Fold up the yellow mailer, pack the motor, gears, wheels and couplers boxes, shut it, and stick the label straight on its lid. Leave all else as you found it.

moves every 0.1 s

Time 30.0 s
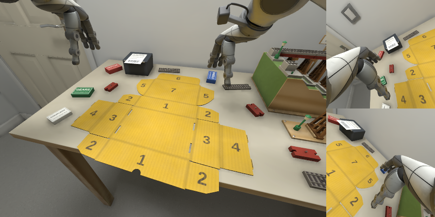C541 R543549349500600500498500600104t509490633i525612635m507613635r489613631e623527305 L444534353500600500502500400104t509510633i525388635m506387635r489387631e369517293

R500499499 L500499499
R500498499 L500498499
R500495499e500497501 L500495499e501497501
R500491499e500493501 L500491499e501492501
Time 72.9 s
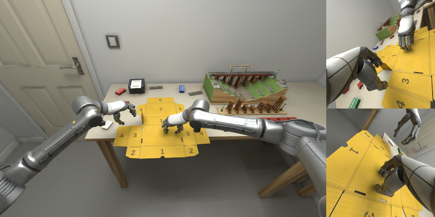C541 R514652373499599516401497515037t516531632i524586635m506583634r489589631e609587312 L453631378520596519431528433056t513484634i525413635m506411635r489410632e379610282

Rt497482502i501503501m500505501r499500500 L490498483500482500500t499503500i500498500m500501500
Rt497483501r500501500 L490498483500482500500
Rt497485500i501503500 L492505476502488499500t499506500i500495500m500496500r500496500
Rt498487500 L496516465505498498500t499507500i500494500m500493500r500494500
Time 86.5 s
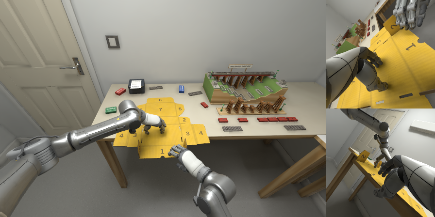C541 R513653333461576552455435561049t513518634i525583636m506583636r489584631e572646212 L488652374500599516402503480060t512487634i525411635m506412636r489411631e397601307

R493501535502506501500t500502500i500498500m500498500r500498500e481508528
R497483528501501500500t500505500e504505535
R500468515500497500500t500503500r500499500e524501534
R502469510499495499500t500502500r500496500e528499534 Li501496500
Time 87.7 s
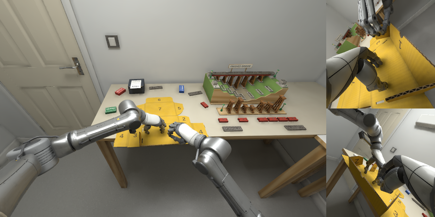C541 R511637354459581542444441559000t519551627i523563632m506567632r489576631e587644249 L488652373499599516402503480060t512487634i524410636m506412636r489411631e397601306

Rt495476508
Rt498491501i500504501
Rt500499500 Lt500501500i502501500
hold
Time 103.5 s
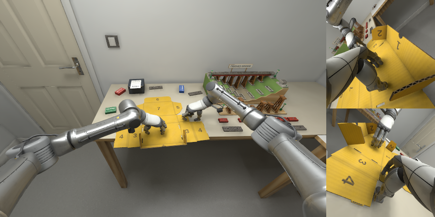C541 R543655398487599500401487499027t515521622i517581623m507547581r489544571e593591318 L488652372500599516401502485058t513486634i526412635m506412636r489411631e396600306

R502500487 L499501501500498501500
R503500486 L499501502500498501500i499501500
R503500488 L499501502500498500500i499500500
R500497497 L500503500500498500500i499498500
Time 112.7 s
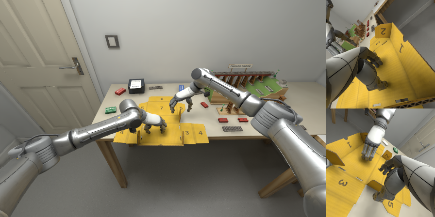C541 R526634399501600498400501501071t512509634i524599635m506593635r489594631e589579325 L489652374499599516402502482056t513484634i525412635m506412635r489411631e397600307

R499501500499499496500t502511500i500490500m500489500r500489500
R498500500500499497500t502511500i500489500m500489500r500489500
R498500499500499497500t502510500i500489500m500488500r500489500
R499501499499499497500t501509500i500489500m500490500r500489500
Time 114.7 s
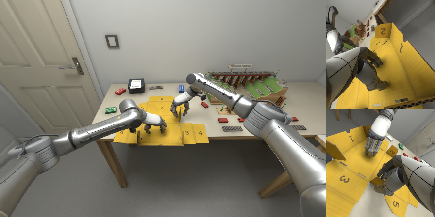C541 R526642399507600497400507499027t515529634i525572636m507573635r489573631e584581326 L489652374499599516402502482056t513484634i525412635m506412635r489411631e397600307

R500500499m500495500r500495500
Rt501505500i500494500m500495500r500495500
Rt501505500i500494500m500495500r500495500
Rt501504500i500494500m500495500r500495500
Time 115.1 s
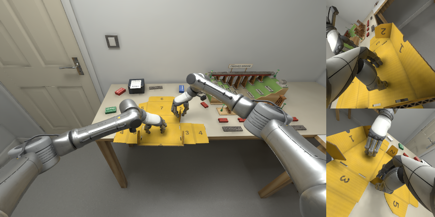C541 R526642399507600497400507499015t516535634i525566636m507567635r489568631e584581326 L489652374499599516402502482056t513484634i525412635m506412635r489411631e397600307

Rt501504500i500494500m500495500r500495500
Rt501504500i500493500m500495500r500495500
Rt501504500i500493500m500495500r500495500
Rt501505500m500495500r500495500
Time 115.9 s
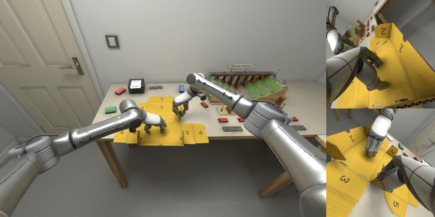C541 R526642399507600497400507499000t517540634i525556636m507557635r489555632e584581326 L489652374499599516402502482056t513484634i525412635m506412635r489411631e397600307

Rt502522492i497487495r500496498
Rt502521492r500494497
R500499498t502521492
R500497494498502500500t502520492r500495498
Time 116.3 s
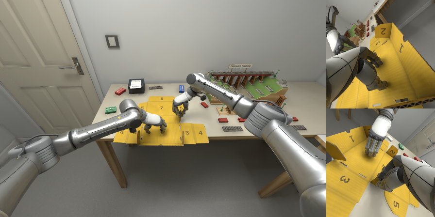C541 R526642398507600496400507499000t517541634i524556636m507556634r488554632e584581326 L489652374499599516402502482056t513484634i525412635m506412635r489411631e397600307

R499496489497504500500t502521492
R498496485496504500500t502521492
R498497484495504500500t502521492m499498500
R497499485495505500500t502521492
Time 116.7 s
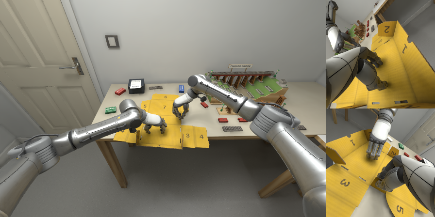C541 R525641392506599490400507505000t517541634i524556636m506556634r488553632e589582324 L489652373499599515402502482056t513484634i525412635m506412635r489411631e397600307

R496501485495505500500t502521492
R497503485497504500500t502521492
R497504484500504500500t502521492
R496507484504504500500t501520492e517506490
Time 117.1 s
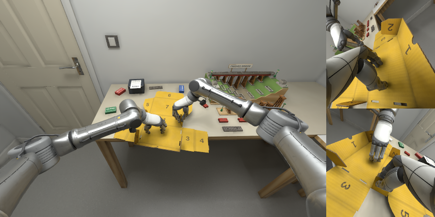C541 R524642387506599489401508511000t517541634i524556636m506555634r488552631e594584321 L489652373499599515402502482056t513485634i525412635m506412635r489411631e397600307

R497511484507504499500t501520492i498486494r500498499
R497516484508504499500t501520492
R498519485509504499500t501520492
R499522489507503499500t502520493m500498499
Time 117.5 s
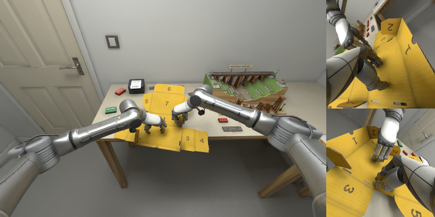C541 R524646383508600502402508519000t517542634i525556636m506556634r488553631e602588316 L489652374499599516402502482056t513484634i525412635m506412635r489411631e397601308

R499524493503501500500t502519493
R499523497t502520493i497489496
R498521500t502517493i497491496r500501499
R500510500t501516493
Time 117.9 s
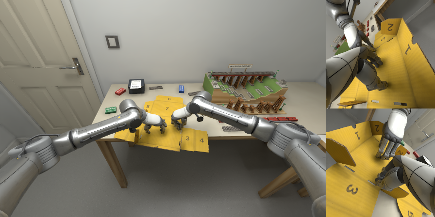C541 R523652382508600504402507519000t518544634i524552635m506554633r488551630e603592314 L489652374499599516402502482056t513484634i525412635m506412635r489411631e397601308

Rt502518493m500498499
Rt502518493
Rt502518493
Rt502518493
Rt503517493i499492496m501500500
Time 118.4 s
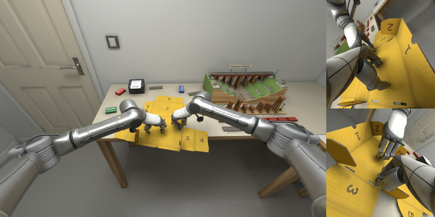C541 R523652382507600503402506519000t518544634i524552635m506553633r488553630e603592314 L489652374499599516402502483056t513484634i525412635m506412635r489411631e398601308

R502505500t502509496i500500499m501505501r500505501
R501500499t499493499i502512501m501514502r500510501
R500495498t497482500i501519501m500519502r500520501
R500490498t497481501i502519501
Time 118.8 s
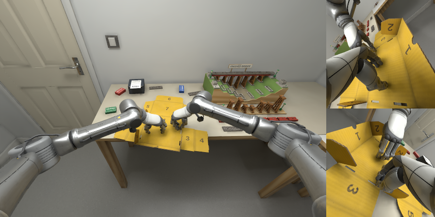C541 R523652381508600503402507519001t517543632i525558635m507562634r488560631e603591314 L489652374499599515402502482057t513485634i525412635m506412635r489411631e397600308

R502487498499500500500i500513500
R504488499498499500500
R506489500497499500500t500499500i499502500
R507489500496499501500
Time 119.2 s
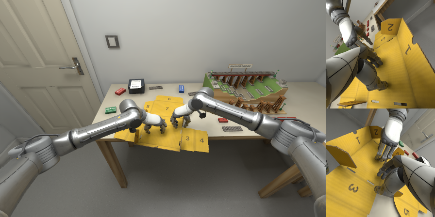C541 R525646380508600501402507518032t515526634i525575635m507573635r488574631e605588314 L489652374499599515402502482057t513485634i525412635m506412635r489411631e397600308

R506489500496499501500
R506490501496499500500t500501501i500499500
R505492505495499500500
R504495509494499501500
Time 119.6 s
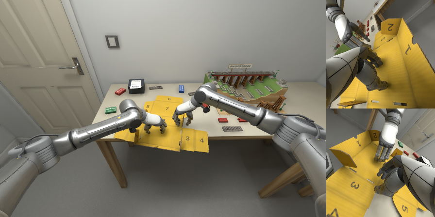C541 R527642381507600496402507516031t515527634i525575635m507573635r488574631e605585315 L489652374499599515402502482056t513485634i525412635m506412635r489411631e397600307

R503497512492500502500t500501500
R503499515492500501500
R502499516492500501500
R502500514492500501500
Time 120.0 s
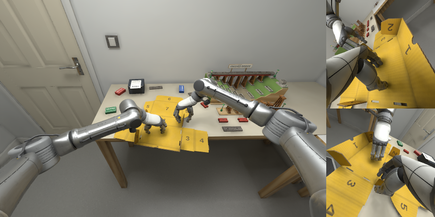C541 R529641387504598482401507515030t515528634i525574635m507573635r488574631e597583321 L489652374499599515402502482057t513485634i525412635m506412635r489411631e397600307

R501500508495500500500
hold
hold
R500500500t500502500i500498500m500498500r500499500
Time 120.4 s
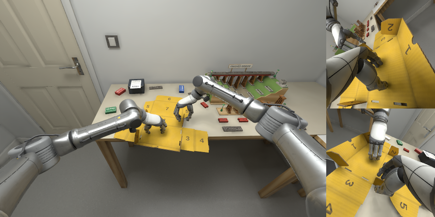C541 R529641389504597478401507514030t515528634i525574635m507573635r488574631e593582323 L489652374499599515402502482057t513485634i525412635m506412635r489411631e397600307

Rt501505500i500495500m500495500r500495500
Rm500495500
Rt501505500i500495500m500495500r500495500
Rt501504500i500495500m500495500r500495500
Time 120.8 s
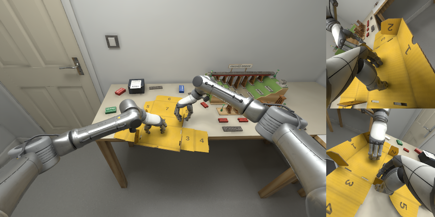C541 R529641389504598478401507514020t516533634i525569635m507568635r488569631e593582323 L489652374499599515402502482056t513485634i525412635m506412635r489411631e397600307

Rt501504500i500495500m500495500r500495500
Rt501504500i500494500m500495500r500495500
Rt501504500i500494500m500495500r500495500
Rt501504500i500494500m500495500r500495500
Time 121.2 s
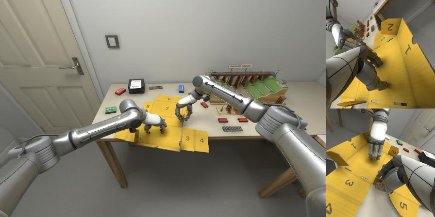C541 R529641389504598478401507514010t516537634i525563636m507563636r488564631e593582323 L489652374499599515402502482056t513485634i525412635m506412635r489411631e397600307

Rt501504500i499494500m500494500r500495500
Rt501504500i499494500m500494500r500495500
Rt501504500r500496500
Rt500504499i500497499m500499499r500494500
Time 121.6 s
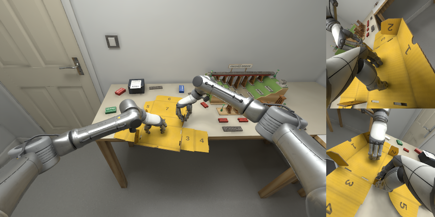C541 R529641389504598478401507514001t517540635i525557636m507557636r488557631e593582323 L489652374499599515402502482056t513485634i525412635m506412635r489411631e397600307

Rt501513496i499494497m500498498
Rt502520492i498491495m499496497r501497499
Rt502521491r501496498
Rt502521492i498489496m499494498r500495498
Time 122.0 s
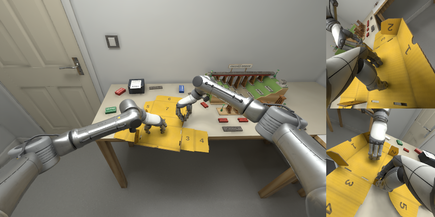C541 R529641389504598478401507514000t517541634i525556635m506557635r489556632e593582323 L489652374499599515402502482056t513485634i525412635m506412635r489411631e397600307

Rt502520492m500494497r500495498
Rt502520493
Rt502520492
Rt502521492m500495498
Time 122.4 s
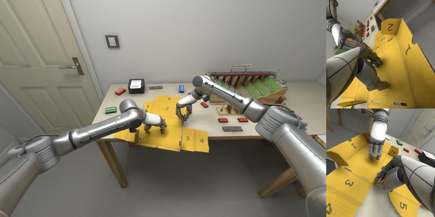C541 R529641389504598478401507514000t517541634i526555636m507556635r489555632e593582323 L489652374499599515402502482056t513485634i525412635m506412635r489411631e397600307

Rt502521492 L498508500t500502500m500499500
Rt502521492 L498503500t499506500i500495501m500495500r500495501
Rt502521492 L498498500t498513500i500488501m500488500r500488501
Rt502521492 L499493500t497517500i499486501m500484501r500485500
Rt502521492 L500489499t498514499i499485499m500487500r500487500
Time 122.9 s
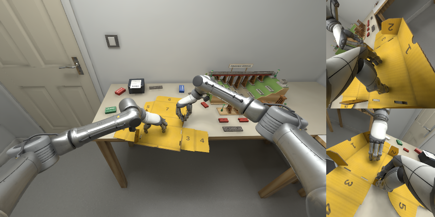C541 R529641388504597478401507514000t517541634i526555636m507556635r489555632e593582321 L488650373499599515402502482084t510499634i525400636m507398636r489398632e397600306

R500499499500499500500t502521492 L500490498t499508500
R499499501500497500500t502521492 L500495499500501501500i500496500
R497499502500497500500t502521492 Lt500501500
R496500503500497500500t502521492 L500499501
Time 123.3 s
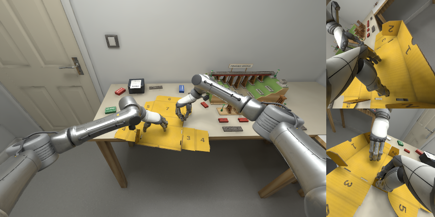C541 R529641389505597478401507511000t517541634i526556636m507556635r489554632e591582323 L488649373498599515401501483094t510504634i524394636m507394635r489393632e397598307

R496500504501495500500t502521492 L500498501500500501500
R496499505501494500500t502520492
R495499505500494500500t502520492 L500499500500501501500
R496499504500494500500t502520492 L500499501
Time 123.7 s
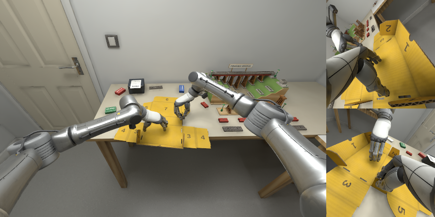C541 R527641392506597478400507502000t517542634i526556636m507555635r489554631e584580326 L488648374497599515401499484094t510504634i524394636m507394635r489393632e397597308

R496499503501495500500t502520492 L500498501
R496499502500496500500t502520492 L500498500500501500500
R496499502500496500500t502520492
R497499503501496499500t502520492 L500501499
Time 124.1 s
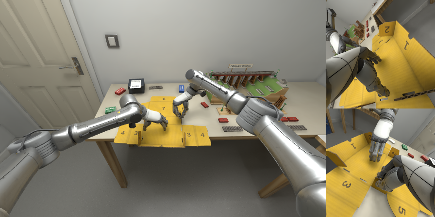C541 R526641394507598479400507495000t517542634i526556636m507555635r489554631e578579328 L488648375497599515401499485094t510504634i524394636m507394635r489393632e398597309

Rt502520492 L500506499
R500499499500499500500t502520492 L500511499
R500499498t502520492i496488495 L500512499
Rt502520492 L500512499
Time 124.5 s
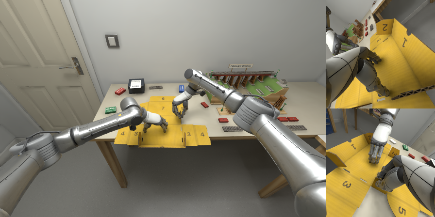C541 R525641395508597479400507494000t517542634i525556636m507555635r489554631e575578329 L488652375498599515401500485094t510504634i525394636m507394635r489393632e399599308

Rt502520492 L500508499
Rt502520492
Rt502520492
Rt502520492 Li502501499
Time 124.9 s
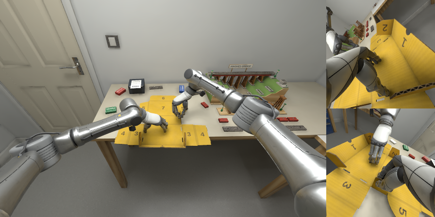C541 R525641395508597479400507494000t517542634i524556636m507555635r489553631e575578329 L489653375500599515401502485094t510504634i524393636m507394635r489393632e399600308

Rt502520492
Rt502520492
R502499498t502520492
Rt502520492 Li502501501
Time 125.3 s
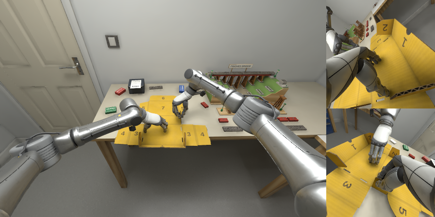C541 R526641395508598479400507494000t517542634i524556636m507555635r489554631e575578329 L489653375499599515401502485095t510505633i525393634m507394635r489393632e399600308

Rt502520492
Rt502520492
Rt502520492m499496498r500498499
Rt502520492 Li501502501
Rt501520492
Rt501520492m500496498 L500508498
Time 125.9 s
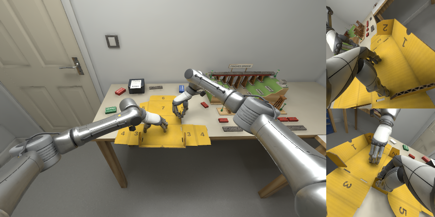C541 R526641395508598479400507494000t517542634i524556636m506555635r489554631e575578329 L489652375500599515401502485094t510504633i525394635m507394635r489393632e398600308

Rt501520492 L500509498500500503500
Rt501520492 L500510498500500502500
R501499497503500500500t501520492 L500511499
R501498494508500500500t501520492
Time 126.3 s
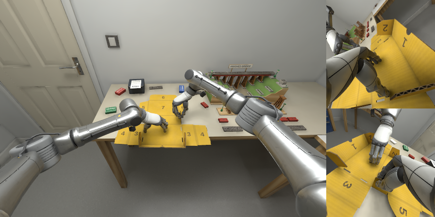C541 R526641394508598483400507494000t517542634i524556636m506555635r489554631e577579329 L489653376501599516401503485095t509505633i525395636m507394635r489393632e399600308

R502498491512501500500t501520492e537506489 Lt500498501
R501498490514501500500t501520492i499488495
R501499489515500500500t501520492 Li501500501
R500500488516500500500t501520492 Lt500497500
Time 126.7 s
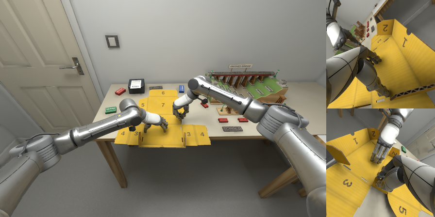C541 R526641391509599505401509496000t517542634i526556636m506556635r489554631e594581323 L489653376501599516401503485094t509505634i525395636m507394635r489393632e398600308

R500500488517500500500t501520492i497489495
R500501487517500500500t501520492 Li501497499
R500502487517500500500t501520492 Lt500493501i500501499m500502500
R500502487516500500500t501520492 Lt500490502i500503500m500503500
